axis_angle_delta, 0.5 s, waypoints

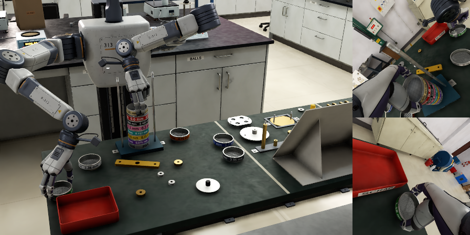R 620 -321 26, -6 -6 -100, 64 -77 0, 75, tips 15 4 125, 24 94 126, 6 94 125, -10 40 64, -21 39 58. L 408 -1 178, 0 9 -100, -100 -2 0, 73, tips 15 -4 125, 24 -93 126, 6 -93 125, -10 -43 56, -22 -42 51. Base. Camera 1772 -300 800, -85 29 -43, 32 95 -1

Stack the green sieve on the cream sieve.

right position: 0.0 0.0 0.0; gripper: 5.9; thumb: 0.1 2.2 -0.1; index: -0.1 -1.1 0.1; middle: 0.0 -1.4 -0.1; ring: 0.0 0.0 -0.6; little: 0.0 0.1 -0.5
left position: 0.0 0.0 -0.3; gripper: 5.9; thumb: -0.1 -1.1 0.0; index: 0.0 0.6 0.1; middle: 0.1 0.6 0.0; ring: 0.0 0.0 0.0; little: 0.0 0.0 0.0
base: 0.0 0.0 0.0
